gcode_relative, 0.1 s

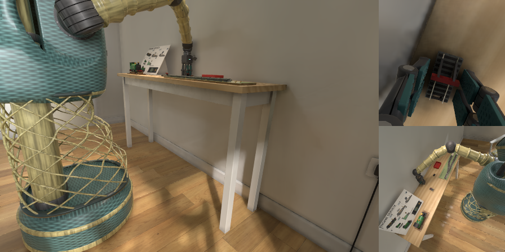R 869 174 820, 0 0 -100, -98 -17 0, 44. Base. Camera -78 -1081 855, 59 75 -29, 79 -61 4

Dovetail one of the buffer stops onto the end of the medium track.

G91 G1 X-0.3 Y0.6 Z-0.2 A0.0 B0.0 C0.0 S4.4
